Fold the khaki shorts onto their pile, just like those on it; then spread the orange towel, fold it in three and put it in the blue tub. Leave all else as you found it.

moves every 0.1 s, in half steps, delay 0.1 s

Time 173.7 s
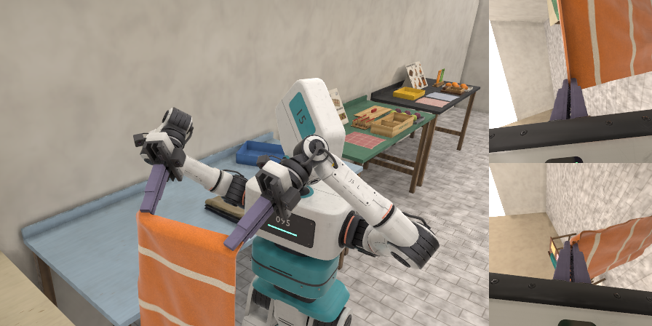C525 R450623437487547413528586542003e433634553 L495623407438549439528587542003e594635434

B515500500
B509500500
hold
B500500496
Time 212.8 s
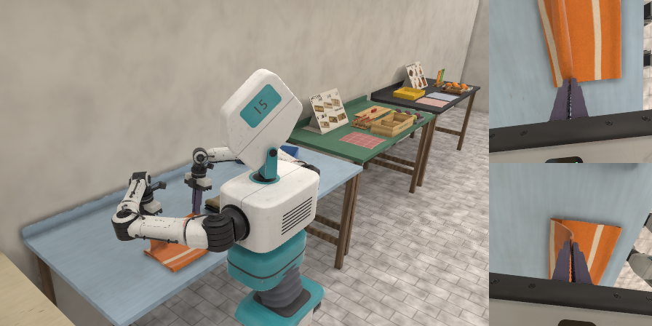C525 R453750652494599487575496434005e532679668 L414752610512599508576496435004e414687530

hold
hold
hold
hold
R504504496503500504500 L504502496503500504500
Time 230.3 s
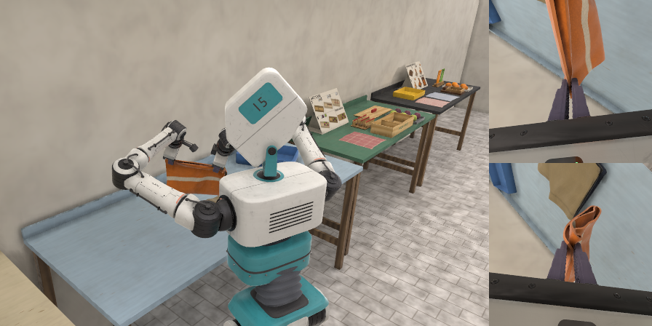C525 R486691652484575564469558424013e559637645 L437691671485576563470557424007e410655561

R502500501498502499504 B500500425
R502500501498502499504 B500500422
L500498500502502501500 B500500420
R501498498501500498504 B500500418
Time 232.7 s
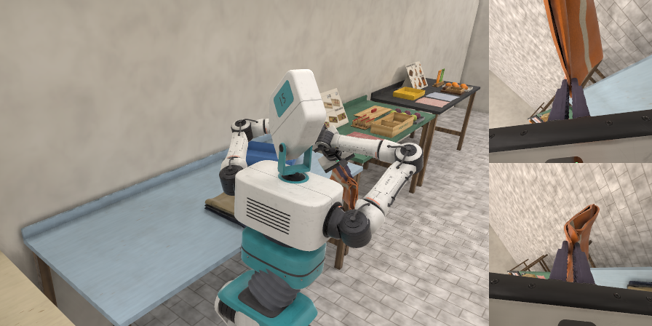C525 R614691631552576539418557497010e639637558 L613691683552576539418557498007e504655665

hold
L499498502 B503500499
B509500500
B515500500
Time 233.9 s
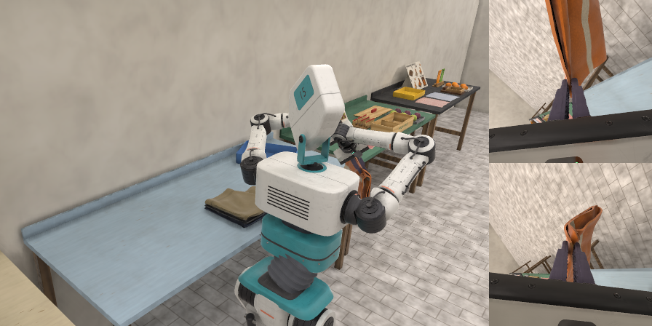C525 R637691656552576539418557498010e661637583 L635691709552576539418557498007e527655691

B560500500
B563500500
B566500500
B569500500
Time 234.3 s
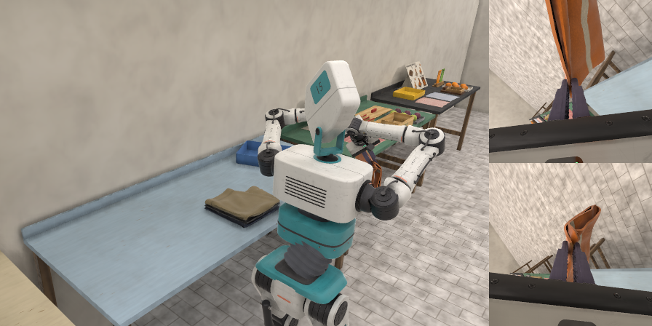C525 R657691680552576539418557498010e679637605 L656691733552576538418557497007e545655712

B571500500
B572500500
B572500500
B572500500
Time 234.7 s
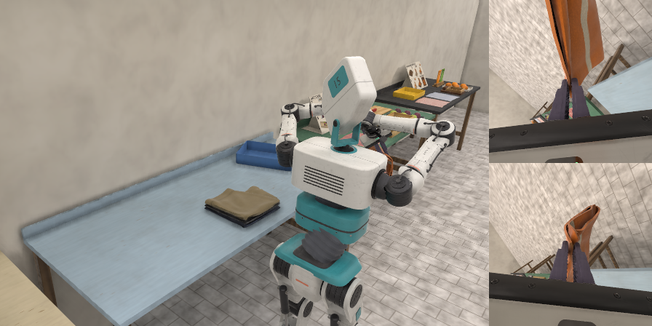C525 R676691702552576539418557498010e699637629 L674691754552576538418557497007e566655737

B572500500
B571500500
B569500500
B567500500
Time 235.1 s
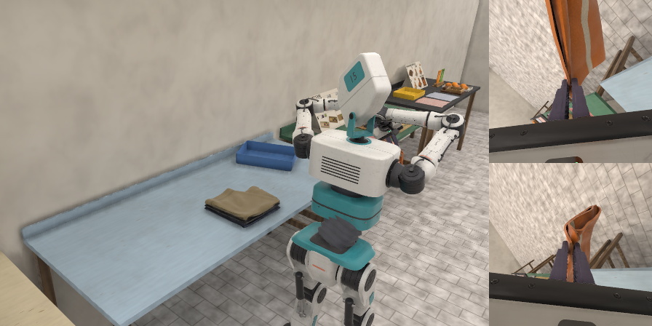C525 R698691729552576539418557498010e720637653 L697691781552576538418557497007e586655761

B565500500
B563500500
B559500500
B555500500
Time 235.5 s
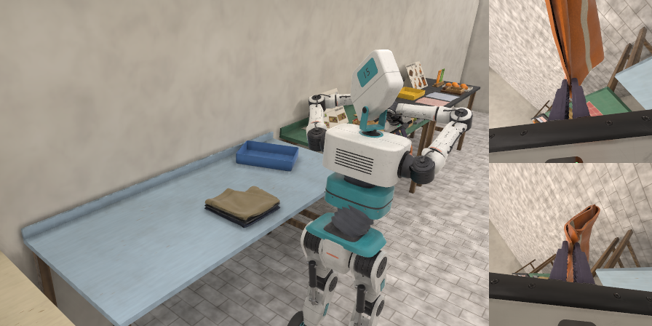C525 R716691749552576539418557498010e738637674 L715691802552576538418557497007e604655782

B551500500
B546500500
B541500500
B535500500
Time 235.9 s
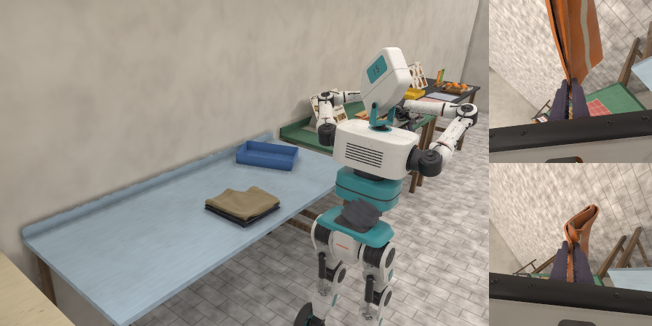C525 R729691764552576539418557498010e751637690 L727691817552576538418557497007e618655798

B530500500
B524500500
B519500500
B512500500
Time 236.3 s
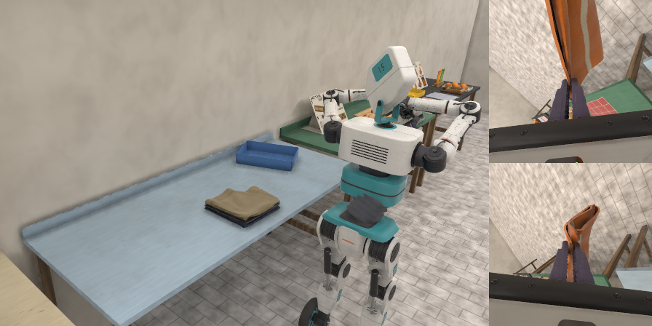C525 R735691772552576539418557498010e758637698 L734691824552576538418557497007e625655806

B506500500
B502500502
R499498497 B502500508
B505500516
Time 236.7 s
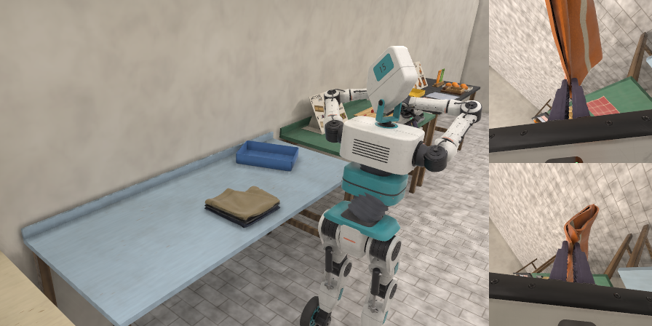C525 R735691773552576540418557497010e759637701 L733691825552576539418557497007e625655807

B508500524
L498502504 B511500531
B513501539
R497500501 B514501546
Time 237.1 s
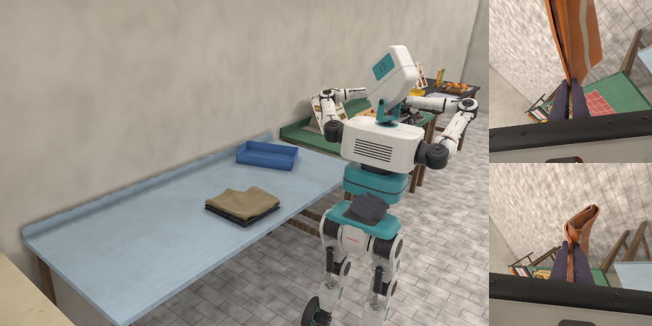C525 R729691784548576544419557490010e760637714 L722691836548576544419557489007e616655807

R497500501500500500500 B516501552
B518501558
L499500502 B520501563
B521501568
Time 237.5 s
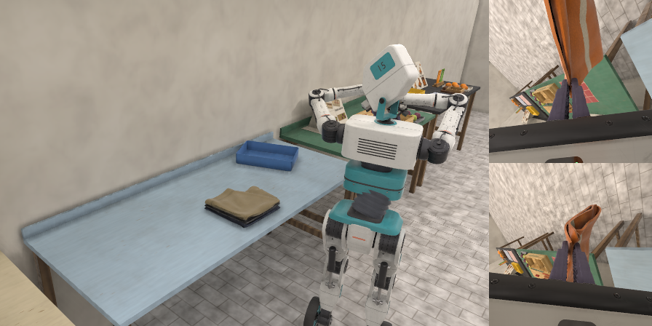C525 R715691802539576552422557476010e758637738 L699691851540576551422557476007e600655805

B523501572
R498500499 B524502576
B525502579
B525502580
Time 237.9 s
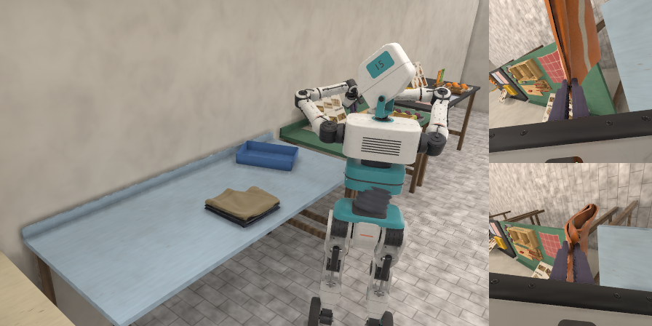C525 R689691823524576560431557456010e748637769 L660691867525576560431557456007e579655798

L497500501 B525502581
B525502582
B525502582
B525502580
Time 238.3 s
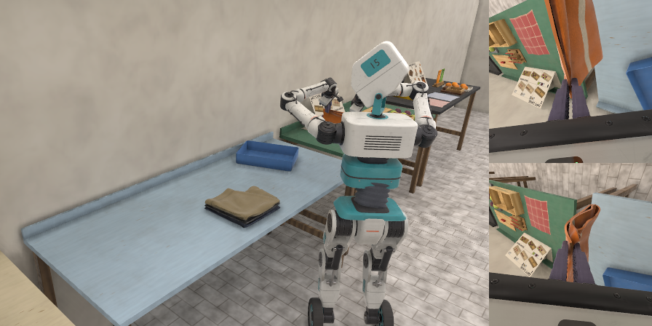C525 R659691837509576565444557440010e730637799 L620691872510576564444558440007e559655784

B525502578
R501500498500498500504 B524501576
B522501572
B521501568
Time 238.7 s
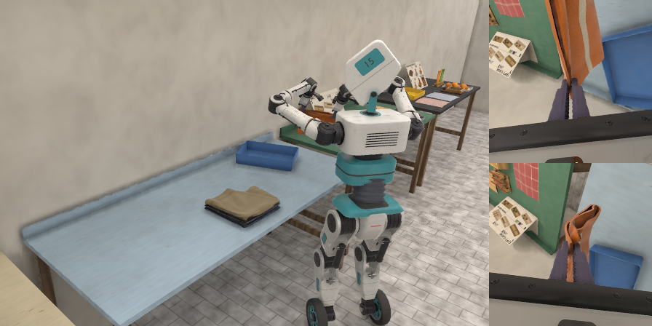C525 R633691842495576565457557430010e708637822 L589691869496576565457558430007e544655768

B520501563
B518501558
B516501552
L500500500 B514501545
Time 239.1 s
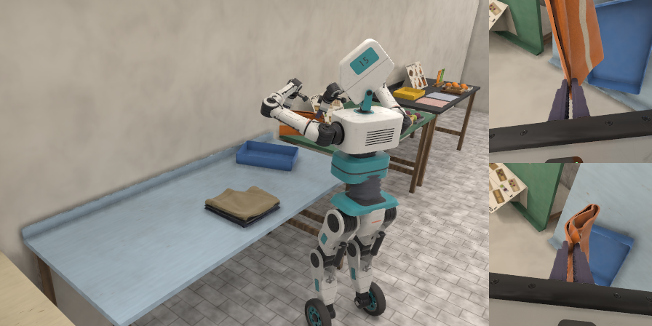C525 R610691842483576563470557424010e687637836 L561691860485576563470558424007e536655754

R503498499501500498500 B512501538
R503500499 B510500531
B507500524
L501498503 B505500516
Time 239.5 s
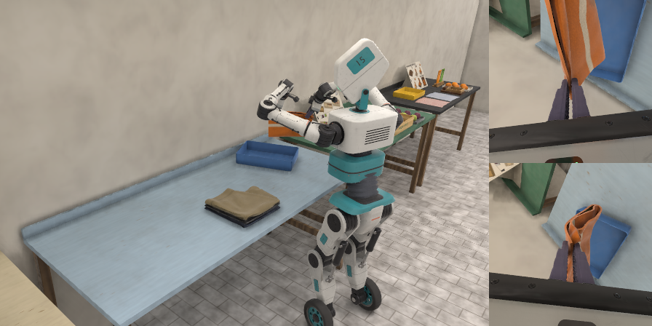C525 R597691840478576562478558421010e674637842 L547691854479576561478558421007e532655745

R504500500 L501498503 B502500508
hold
hold
L500500500
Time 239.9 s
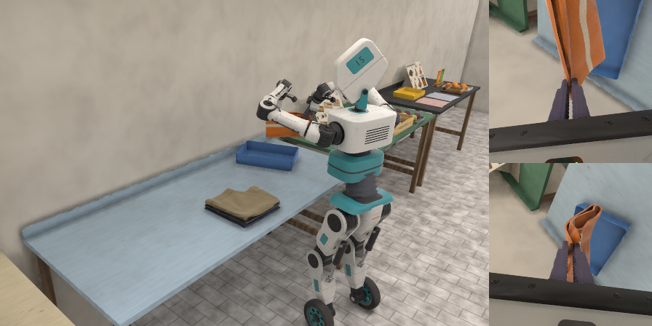C525 R596691840477575561479558421010e673637843 L545691853478576561479557421007e532655744

R501500498
hold
hold
R500500500500500500500 L500500500500500500500
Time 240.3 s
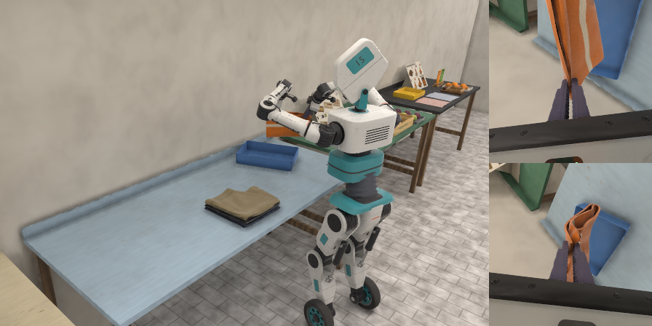C525 R596691840477575561479558421010e673637843 L545691853478576561479557421007e532655744

hold
hold
hold
hold
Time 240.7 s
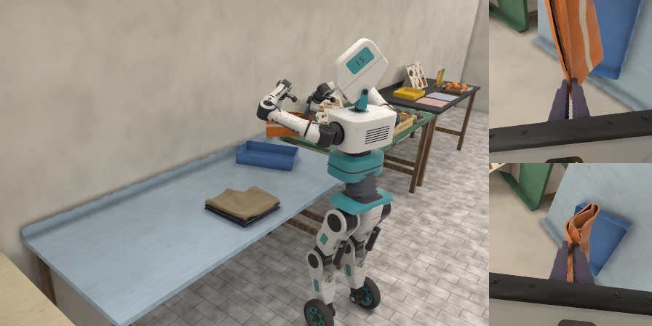C525 R596691840477575561479558421010e673637843 L545691853478576561479557421007e532655744

hold
hold
hold
hold
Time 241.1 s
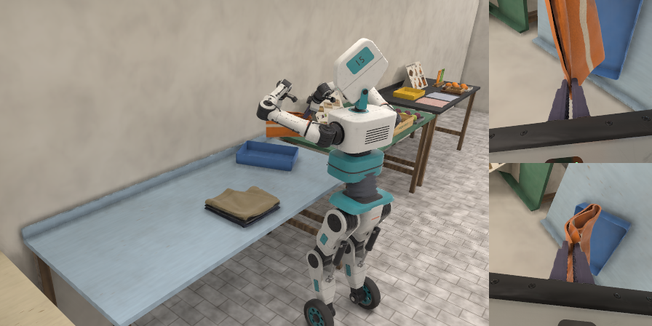C525 R596691840477575561479558421010e673637843 L545691853478576561479557421007e532655744

hold
hold
R496500512 L496500513
R490500524 L491500527
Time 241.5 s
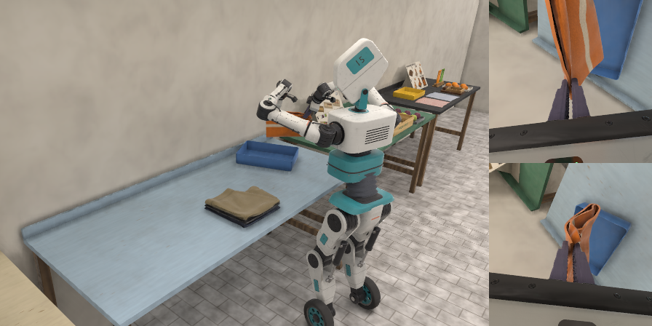C525 R595691841477575561479558421010e673637843 L545691854478576561479558421007e532655745

R486504538500502500500 L486504542500500500500
R481506546 L480506553502502501500
R479508550 L478508554
R479510550503500499500 L478512552
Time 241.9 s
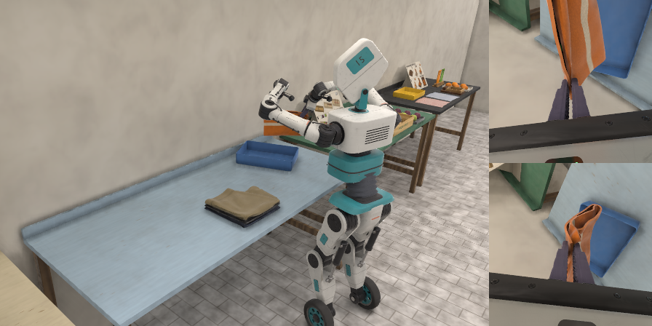C525 R591693852477575562478558421010e673640844 L541693866479576562478558421007e536657752

R481512546503502499500 L479514550502500501500
R480516544 L479514546
R481518542 L478516543503500499500
R481518542501502498500 L478518543
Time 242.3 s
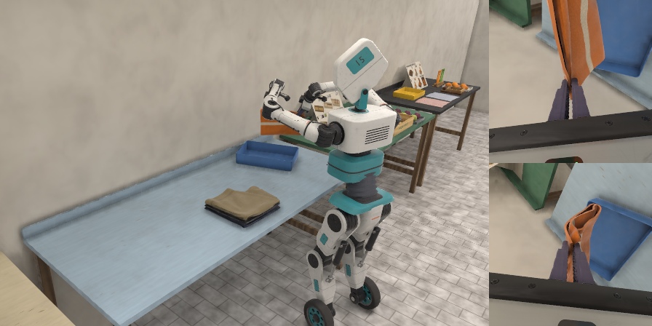C525 R587696860478575563477558422010e671643846 L537696875479576562478558422007e540660760

R481520538 L480522539502502501500
R480522535 L479520537
R483522534502500501500 L480522535
R484526532 L481524533
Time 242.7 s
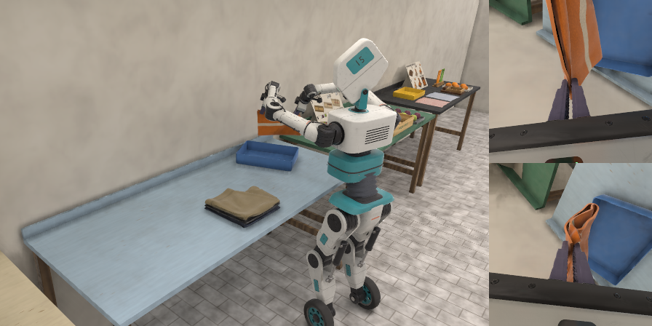C525 R583701868479575563476559422010e669647846 L533701883480575563476558422007e545663767

R482530531 L480532530
R481538529 L479536528502500501500
R483542525 L480542526
R485546521 L482544522
